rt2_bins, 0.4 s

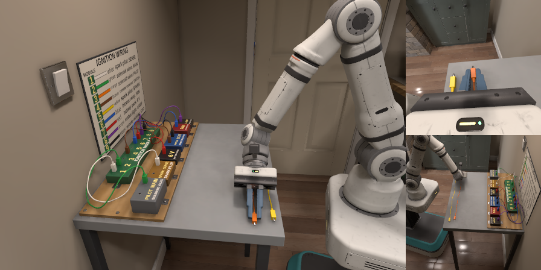R 364 286 865, -20 81 -56, 97 25 1, 11. Base. Camera 279 785 1350, 36 -81 -46, -92 -39 -4

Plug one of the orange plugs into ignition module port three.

0 128 126 138 126 125 131 255 128 128 128
